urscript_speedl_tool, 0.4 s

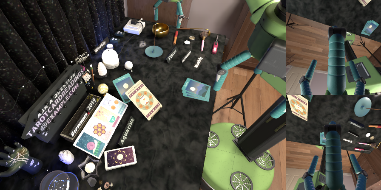R 104 380 663, 0 100 0, -40 0 92, 102. L 191 259 203, 0 100 0, -41 0 91, 102. Camera 715, -2 80 61, 100 2 0

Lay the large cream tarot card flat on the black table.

speedl(in_tool([0.013, -0.005, 0.020, 0.12, 0.05, -0.04]), a=5) # right
rq_move(0) # right
speedl(in_tool([0.000, 0.000, 0.000, 0.00, 0.00, 0.00]), a=5) # left
rq_move(0) # left
